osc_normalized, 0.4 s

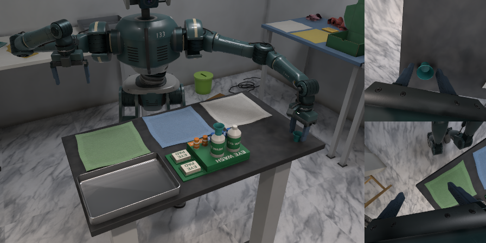R 289 -301 1025, 0 1 -100, 0 100 1, 110. L 474 592 833, 0 0 -100, -94 -35 0, 56. Base. Camera 1494 45 1575, -84 6 -54, 8 100 -1

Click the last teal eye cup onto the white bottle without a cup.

[0.000, 0.000, 0.000, 0.000, 0.000, 0.000, -1.00, 0.001, 0.005, -0.002, 0.000, 0.000, 0.000, 0.13, 0.000, 0.000, 0.000]
